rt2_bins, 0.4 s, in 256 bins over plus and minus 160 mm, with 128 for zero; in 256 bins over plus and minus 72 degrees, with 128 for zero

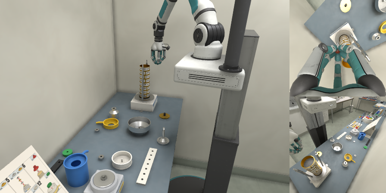R 428 -350 373, 0 0 -100, 99 15 0, 11, tips 0 -15 147, 14 -4 148, 8 11 146, -8 10 147, -14 -4 148. Base. Camera -40 1046 749, 34 -85 -41, -92 -38 1

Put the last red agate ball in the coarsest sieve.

0 185 134 126 129 128 128 255 128 128 128 128 128 128 128 128 128 128 128 128 128 128 128 128 128 128
